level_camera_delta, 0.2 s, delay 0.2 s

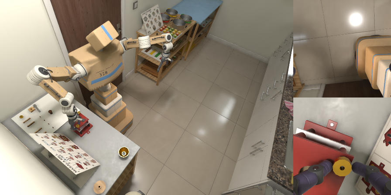R -405 1160 573, 0 100 0, -28 0 -96, 26, tips 0 -22 146, 0 21 146. L 264 1051 1177, 0 100 0, -64 0 -77, 126, tips 0 75 146, 0 -74 147. Base. Camera 1305, 8 79 60, 99 -10 0

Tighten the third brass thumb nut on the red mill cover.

R500500500500506499491t500505500i500495500 L500500500500500500500 B500500500
